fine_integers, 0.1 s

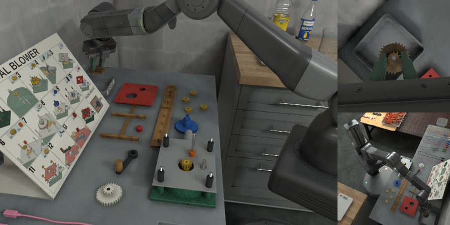R 891 50 107, 41 -9 -91, -22 -98 0, 25. Base. Camera 145 662 514, 46 -70 -55, -82 -57 3
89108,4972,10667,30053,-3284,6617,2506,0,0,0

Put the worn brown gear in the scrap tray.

89063,5012,8182,30088,-3179,6638,0,-14,-6,-1
